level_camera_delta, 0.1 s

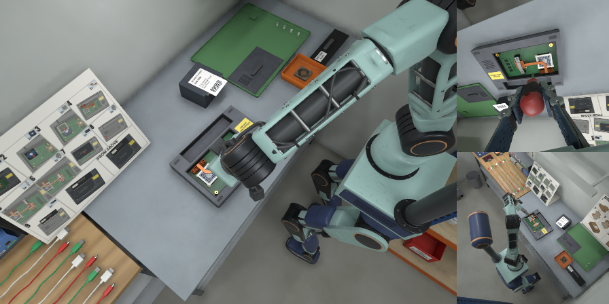R -13 676 319, -17 89 43, -65 23 -73, 31. Base. Camera 884, 0 89 45, 100 0 0

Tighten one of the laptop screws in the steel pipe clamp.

R521490546473511491469 B500500500
